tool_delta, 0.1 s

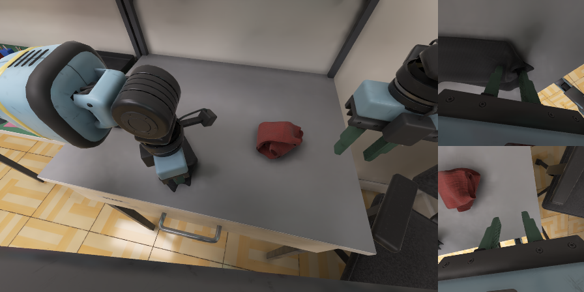R 245 269 180, 0 100 0, 96 0 -27, 40. L -94 367 188, -2 100 4, 33 5 -94, 32. Base. Head 5 55. Camera 501, 0 82 57, 100 0 0

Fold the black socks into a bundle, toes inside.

L500497502500500500490 E499500
